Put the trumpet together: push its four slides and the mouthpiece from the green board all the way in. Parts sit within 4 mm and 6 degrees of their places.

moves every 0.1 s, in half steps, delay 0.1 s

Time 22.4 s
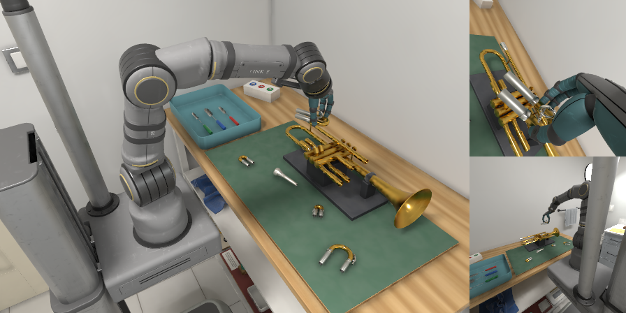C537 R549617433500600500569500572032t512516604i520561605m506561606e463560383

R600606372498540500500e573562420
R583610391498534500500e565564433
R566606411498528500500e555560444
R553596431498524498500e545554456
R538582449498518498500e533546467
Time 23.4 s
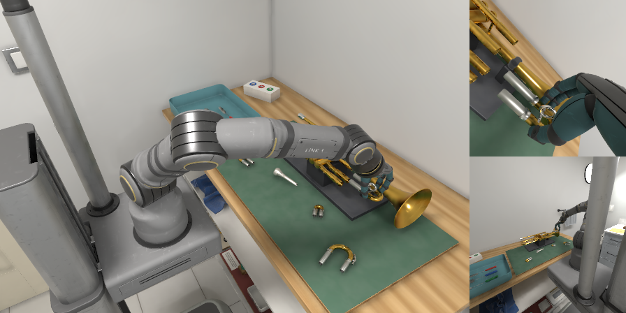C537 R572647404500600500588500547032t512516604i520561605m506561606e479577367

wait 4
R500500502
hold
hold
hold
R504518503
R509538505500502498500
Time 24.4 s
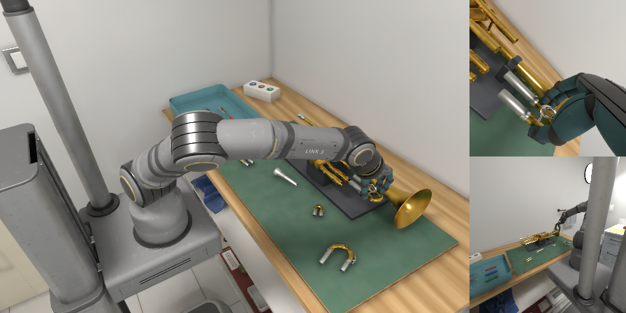C537 R572647404500600500589500546032t512516604i520561605m506561606e479577367

R508556513501502496500
R505560521499502496500
R498546526
R494528527
R493512521
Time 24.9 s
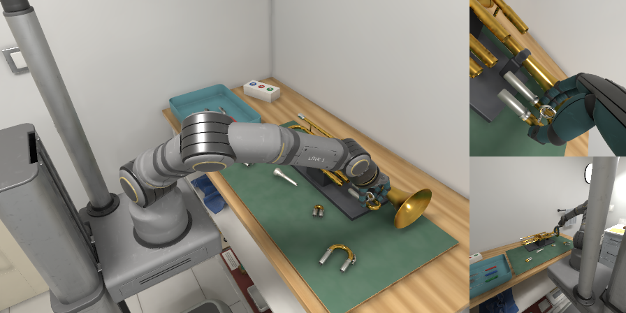C537 R573657408502600500589498546032t512516604i520561605m506561606e483579369

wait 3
R500498500
hold
hold
R500498502
R497496506502500500500
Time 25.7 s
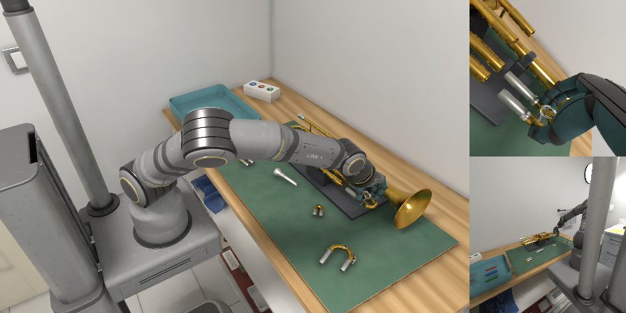C537 R572658409502600500589498545032t512516604i520561605m506561606e483578370

R497496508
R497498510
R497498508
R497500508
R497500508
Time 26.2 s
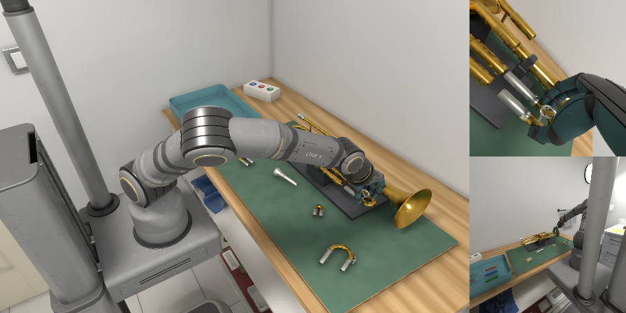C537 R571657411502600500589498545032t512516604i520561605m506561606e482578371

R497500508
R497500506
R497500506
R497500506
R495498507
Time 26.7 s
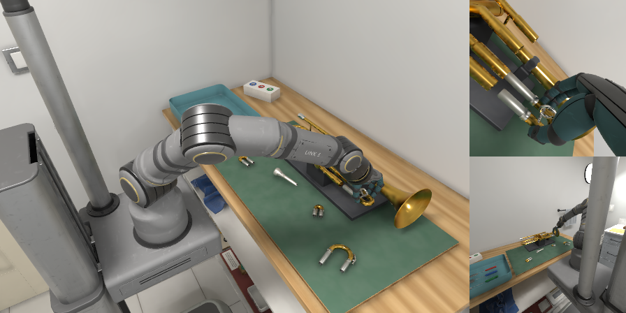C537 R571658412502600500589498545032t512516604i520561605m506561606e482577371

R494498511
R494498511
R494498511
R496500512
R494500511
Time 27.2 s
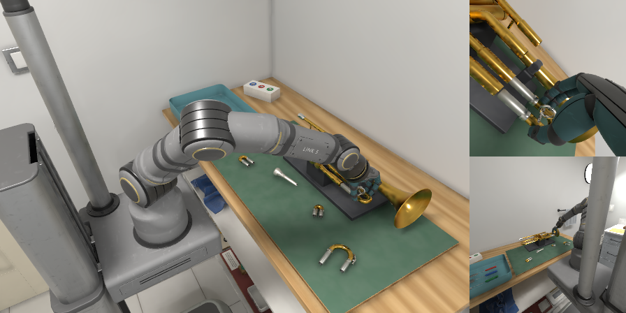C537 R570657414502600500589498545032t512516604i520561605m506561606e482576373

R494500513
R494498513
R494498513
R494498513
R494500515
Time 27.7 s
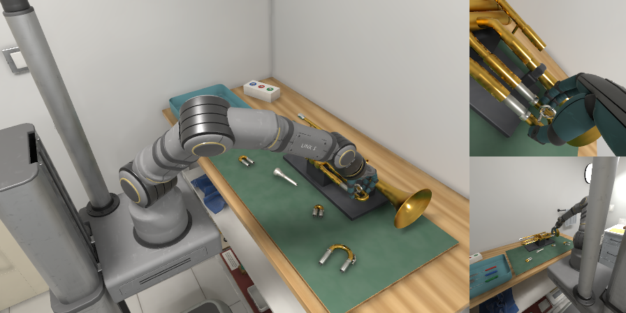C537 R568657416502600500589498546032t512516604i520561605m506561606e482575374

R494500515
R494500513
R492498513
R492498513
R492498515
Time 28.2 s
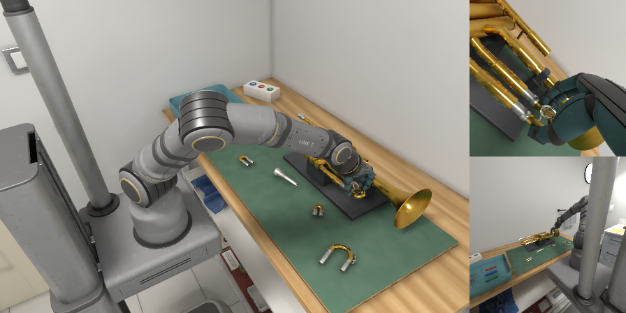C537 R567657419502600500589498545032t512516604i520561605m506561606e481573376

R494500513
R494500511
R497500510
R497498508
R497498508
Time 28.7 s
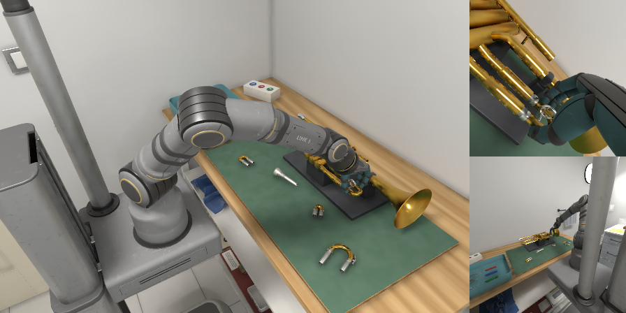C537 R566658421502600501589498545032t512516604i520561605m506561606e481573378

hold
R499500504
R500500502
hold
hold
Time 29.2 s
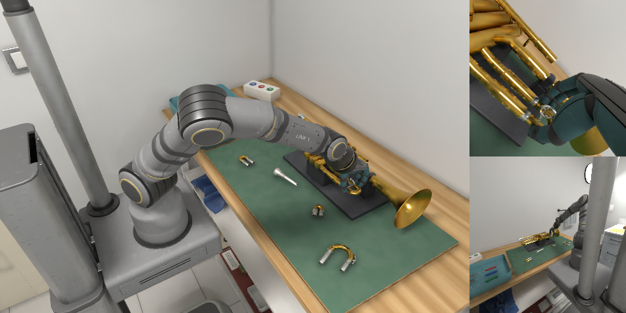C537 R565658422502600500589498545033t512516604i520561605m506561606e481572379

Rt501507499i500497499m500497499
R500496500t501500500i500499500m500499500
Rt500499500i500501500m500501500
R500492500t500499500i500502500m500502500
R500480500t500498500i500503500m500503500
R500468500t500497500i500503500m500503500
R498460500500492500500t500492500i500508500m500509500
R497460495500480500500t500488500i500513500m500513500
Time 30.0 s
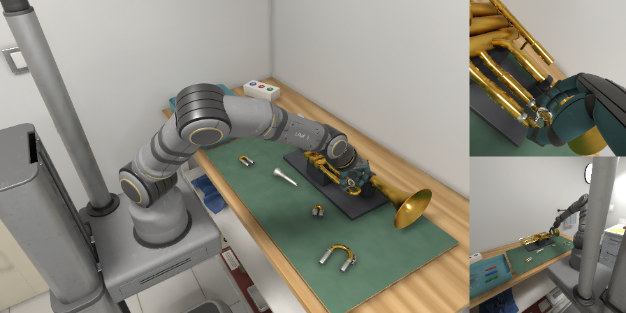C537 R565655422502600501589498545038t512513604i521564605m506564606e480572378

R491462480500456502500t500484500i500516500m500516499
R487466466500434502500t500484499i499514500m500517499e501570389
R482472447500416500500t500488499i499512499
R478478434502404498500
R473490425502398498500
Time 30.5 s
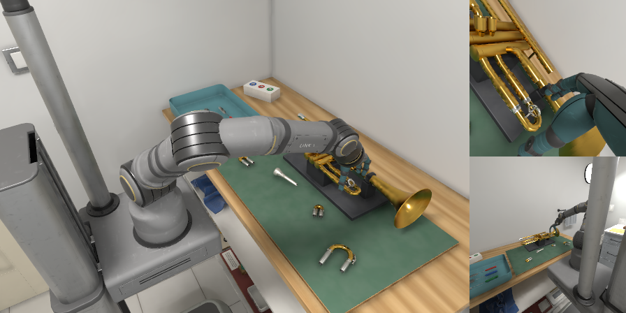C537 R563648417501600500567500574081t512492604i520587605m506587605e479583360

R471504423502396500500
R469518423502396500500
R469528423502396500500
R469540424500398500500
R469548426500398502500
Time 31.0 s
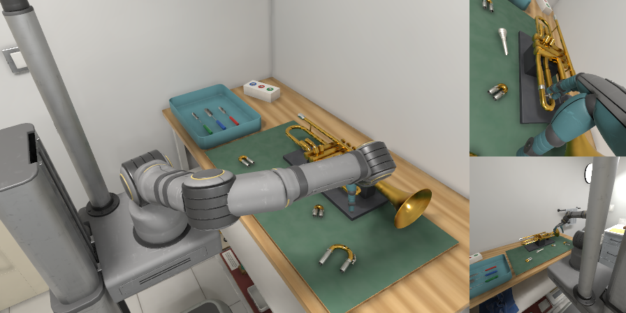C537 R558649403501600500512499599081t512490603i520588605m506588605e483598353

R470556431498400502500
R472562433498402502500
R475564442498410502500e541548535
R479562452498418502500
R485554465498432502500
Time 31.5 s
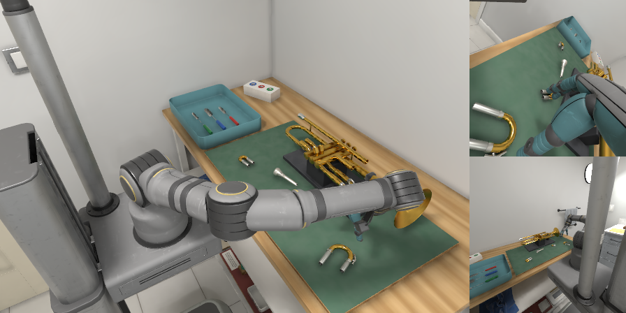C537 R552659389501600501448500586081t512490603i520588605m506588605e491609357

R489544478498446500500
R494538489498466500500
R497532495
hold
R500512500
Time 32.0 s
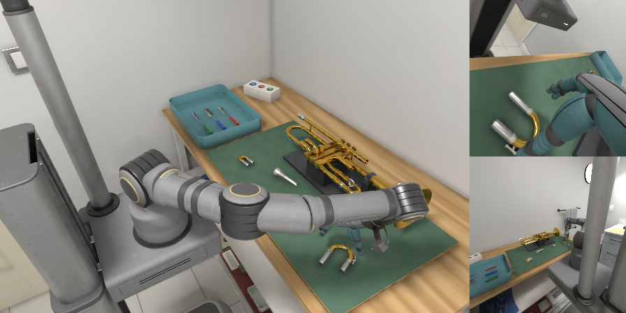C537 R550668384501600500422500563081t512490603i520588605m506588605e495614361

hold
hold
hold
R498508498t500506501i500497501m500497500
R495518493500502500500t500509501i500495501m500494500
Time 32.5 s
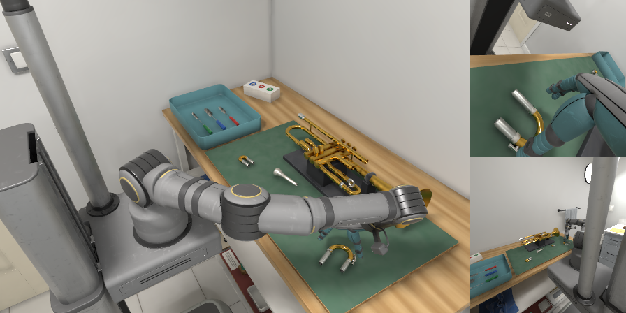C537 R550670384501600500422501563081t512492604i520588605m506587605e495614362

R493532491500504500500
R494542489500506500500t500505500i500496500m500494500
R493544491t500505500i500496499m500494500
R497540493t500505500m500495500
R498528498t500505500i501496500m500495500
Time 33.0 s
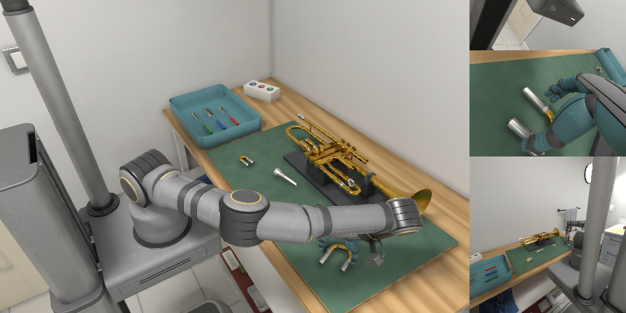C537 R549677382501600500424500565064t512502604i519580605m506578605e494617360

R500518500t500505500i501494500m500495500
Rt501500500i500494500m500498500
Ri500495500m499500500
Rt500505500i500499500m500498500
Rt500511500i500497500m500495500
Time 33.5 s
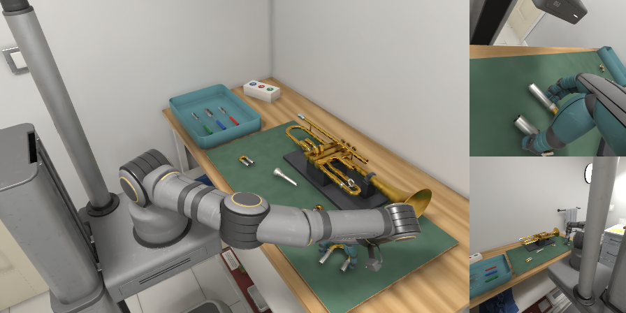C537 R549680382501600500424500565059t513504604i520575605m505576605e495618360

R500500500t500516500i499495501m500493500
Rt500516500i499493501m500492500
Ri499492500m500491499
Rt500515499
hold
hold
Rt502515499
Rm500493500
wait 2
Rt501515499
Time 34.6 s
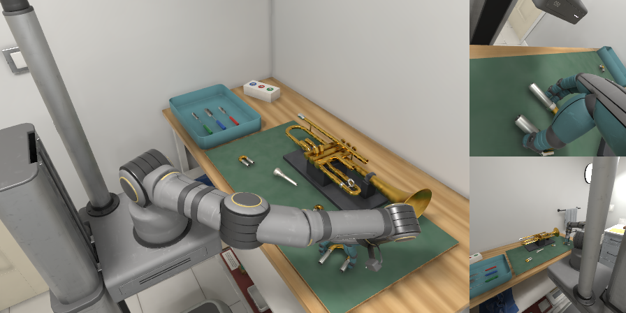C537 R549680382501600500424500565058t513505605i520574605m505576605e495618360

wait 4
R500486500
R500472500498502500500
R503456505500514500500
R509446509500528500500e490480486
R519432519502544498500e486474484
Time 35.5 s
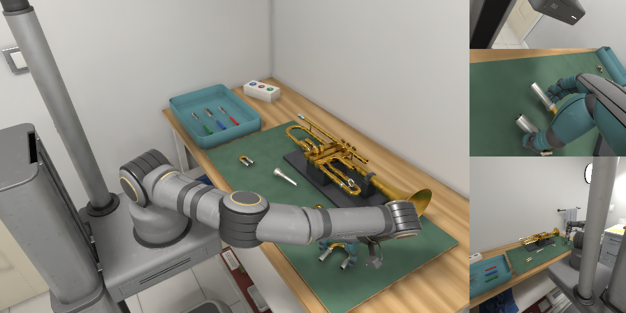C537 R549676382501600500426501567058t514505604i520575605m505576605e494616359

R530418531502558498500e482470483
R540410543502570498500
R547408550502576498500
R552414556503580496500
R556422559501582496500
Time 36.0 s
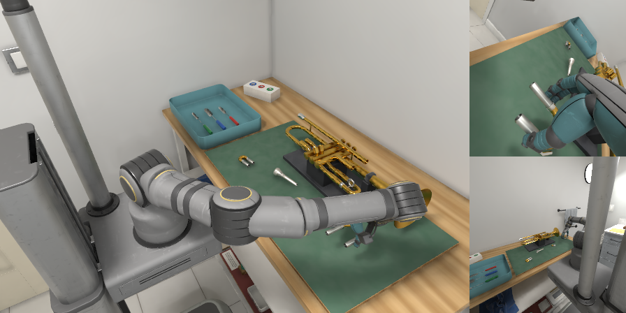C537 R556660389502600500460501592058t514505604i520575605m505576605e491608357

R559432564501586496500
R561442566501588496500
R562456568501588494500e485456504
R562468570501590494500
R562482572501590494500
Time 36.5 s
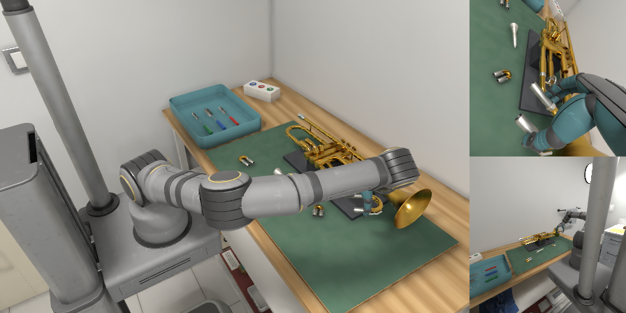C537 R567648401505600498517501599058t514505604i520575605m505576605e488599357

R562494572499592494500
R558508573499590494500
R552518573497586495500
R540522567497578495500
R528520557497568495500
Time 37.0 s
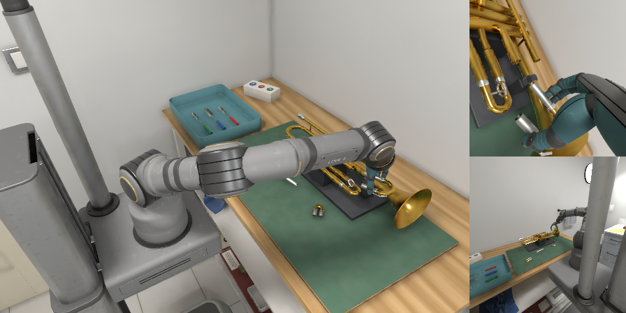C537 R578648414505600494566501576058t514505604i520575605m505576605e489589366

R513514547499552494500
R502508541499538496500
R495502534
R490500529
R491500519
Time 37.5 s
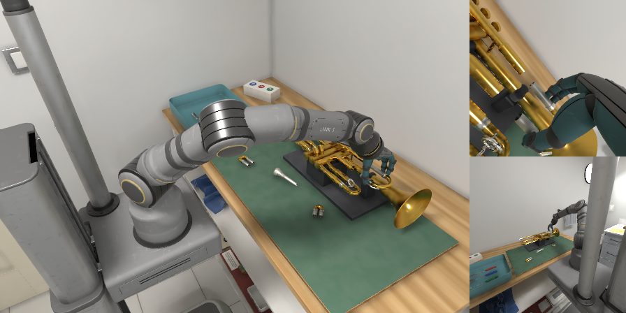C537 R580651424505600492587500549058t514505604i520575605m505576605e490580380

R494500511
hold
hold
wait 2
R499498504500500498500
R497498506498502498500
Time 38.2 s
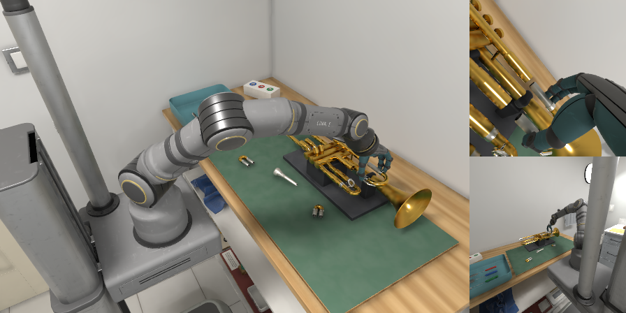C537 R579651426505600492588500547058t514505604i520575605m505576605e489578382

R497498510
R495498509
R495500509
R497500508
R497498506
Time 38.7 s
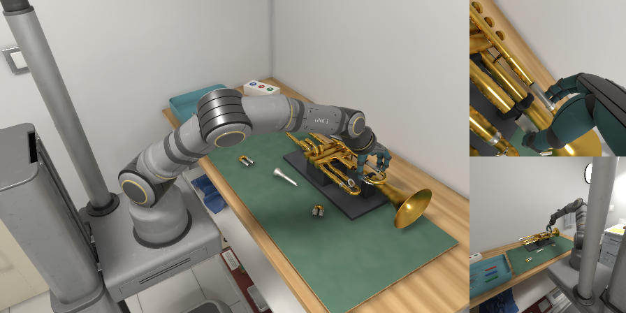C537 R578651428506599491588499547058t514505604i520575605m505576605e488577384

R497498506
R497498506
R497498508
R497498510
R494500511
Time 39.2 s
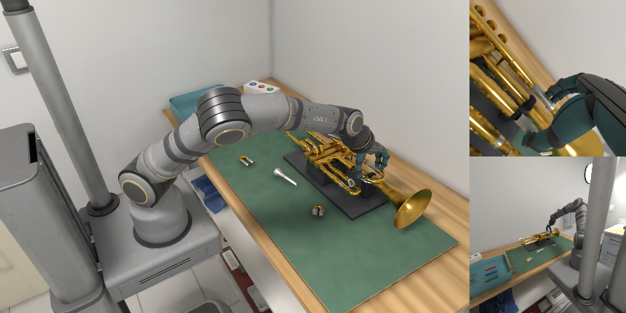C537 R578651429505599491588499547058t514505604i520575605m505576605e488577385

R494500511
R494500511
R494498511
R495498509
R495498509
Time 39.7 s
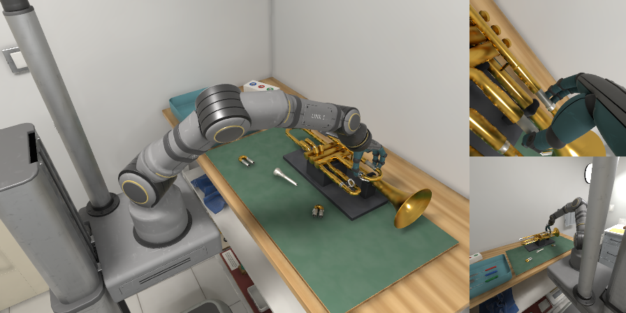C537 R577651431506599491588499547058t514505604i520575605m505576605e488576386

R494500511
R494500511
R495500509
R497498506
hold
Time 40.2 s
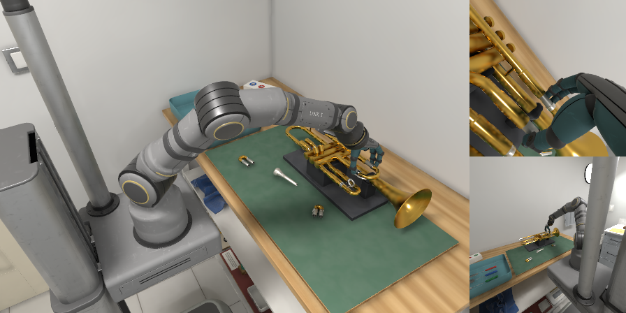C537 R576651433506599491588499547058t514505604i520575605m505576605e488575387

hold
hold
R500500500t500507500i500496500m500496500
Rt500501500i500499500m500499500
Rt500499500i500501500m500501500
Rt500499500i500502500m500502500
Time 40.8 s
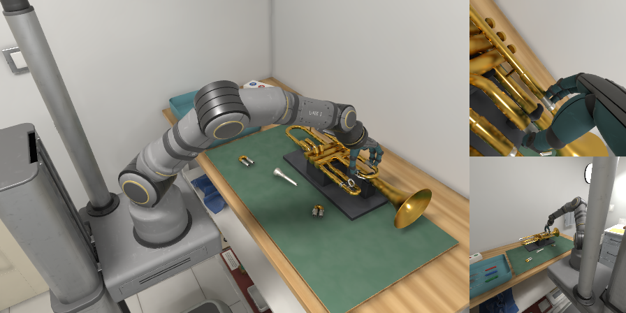C537 R575651433506599491588499547059t514504604i520575605m505576606e488575387

R500498500t500498500i500502500m500502500
Rt500498500i500503500m500503500
Rt500495500i500504500m500505500
Rm500502500
Rt499497500
hold
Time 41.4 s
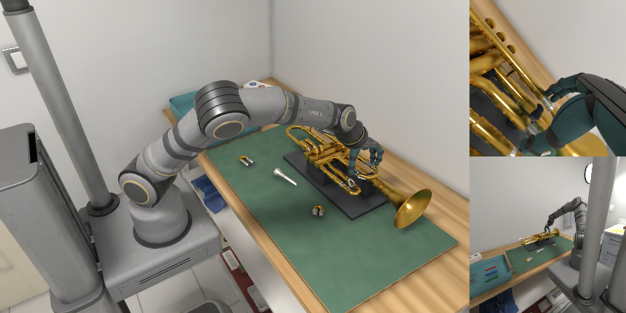C537 R575651434506599491588499547071t513498604i520581605m506581606e488575388

R500496500502500500500
R500488500504500501500e500504486
R501480496506500503500
R502470490506500503500
R501470468506500503500
R497476439506500503500
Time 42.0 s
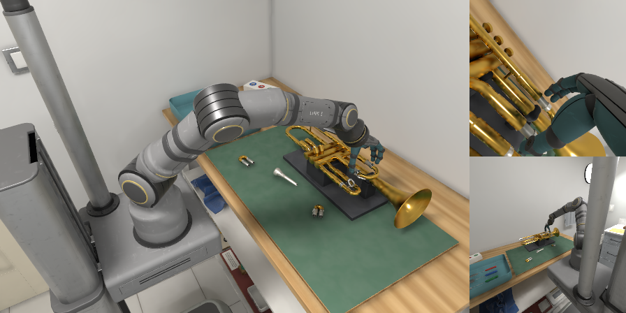C537 R575648433505600493588499547071t513497604i520581605m506581605e487576385

R495484412508500503500
R494494394507500505500
R497504402507500505500
R496516431505500505500
R498524461506500503500
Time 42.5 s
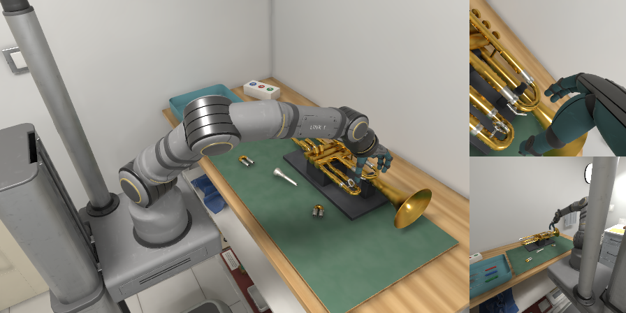C537 R575646416502600498589499546071t513497604i520581605m506581605e483577373

R498528484
R498524498
R497516508
R494508515
R491504519
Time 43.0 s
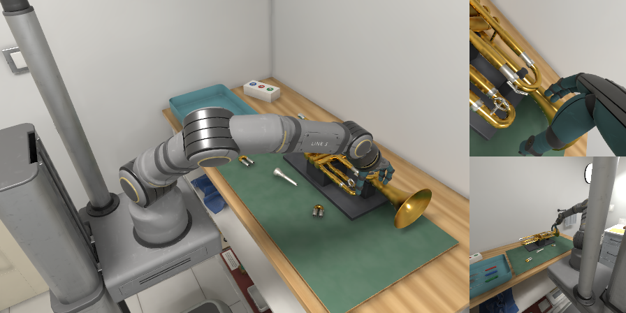C537 R574650413501600500589499546071t513497604i520581605m506581605e483578371

R489502521
R489500521
R491500517
R493500517
R494500515
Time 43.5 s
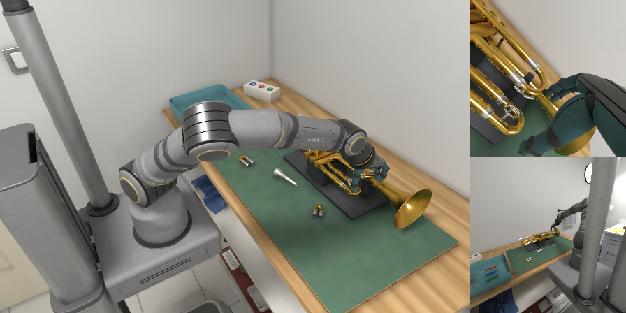C537 R572651417501600500589499546071t513497604i520581605m506581605e483577373

R494500513
R494500511
R497500508
R497500506
R499500504
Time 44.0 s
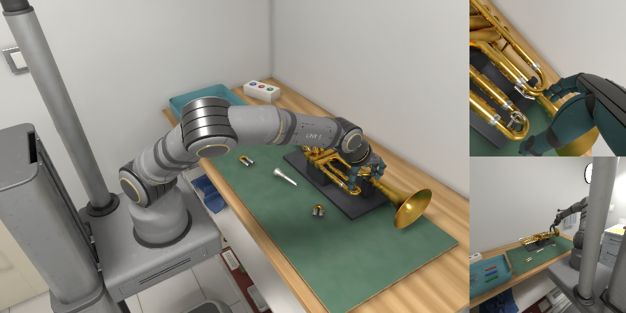C537 R571651419501600500589499546071t513497604i519581605m506581605e483575374

Ri501500501
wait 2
Ri501500500
hold
R502492498t500505500i501497499m500495500
R503476492i500492500
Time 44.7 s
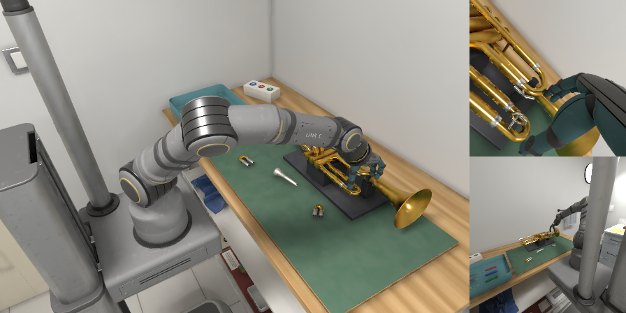C537 R571651420501600500589499546071t513497604i520581606m506581605e483575374

R502464486500502500500t500505500i500497500m500495500
R497460481500508500500t500505500i500496500m500495500
R475472480500516500500t500503500i500500499m500499500
R441492475500526500500t500507501i500497500m500497500
R411514474498536500500t500502500i500498500
